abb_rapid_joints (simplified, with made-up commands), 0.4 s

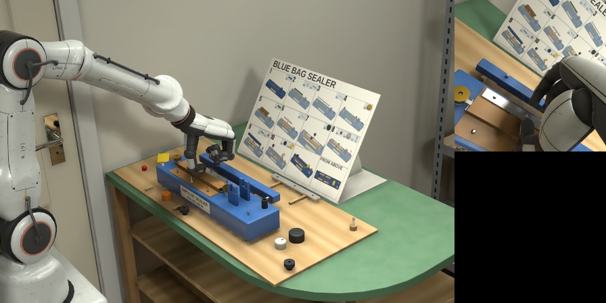R joints -11 3 121 -26 22 23, 615 100 85, 3 0 -100, 100 -1 3, 14, tips 24 41 155, 25 91 157, 9 62 104, -14 58 89, -30 56 80. Torso joints 457. Base. Camera -321 -1293 960, 52 73 -44, 80 -60 -5
MoveAbsJ [-10.7,3.2,120.7,-26.5,22.4,23.0], v10, fine, tool0;
g_MoveTo 13.6;
Set_thumb [24.3,41.2,154.7];
Set_index [24.8,90.6,156.5];
Set_middle [8.9,61.5,104.4];
Set_ring [-14.4,57.8,89.2];
Set_little [-30.3,55.5,80.4];
Set_torso [457.2];
Set_base [0.0,0.0,0.0];

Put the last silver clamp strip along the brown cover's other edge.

MoveAbsJ [-10.6,2.8,120.4,-25.9,23.0,22.0], v20, fine, tool0;
g_MoveTo 11.4;
Set_thumb [24.3,43.2,154.7];
Set_index [24.8,90.4,156.4];
Set_middle [9.2,61.5,105.1];
Set_ring [-14.3,57.8,92.2];
Set_little [-29.7,55.5,84.8];
Set_base [-0.1,-0.2,0.0];
